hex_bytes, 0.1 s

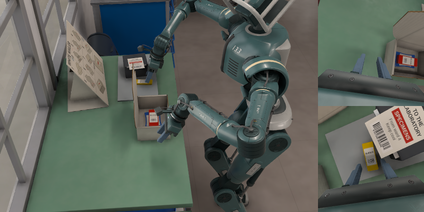R -91 1144 1623, -36 93 1, 6 1 100, 55. L -28 1078 1127, -50 86 8, 0 -9 100, 34. Base. Camera 2044, -2 64 77, 100 3 0

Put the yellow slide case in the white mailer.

7FF7F986D7ED7F07F3861800800800800800800B0B800800800
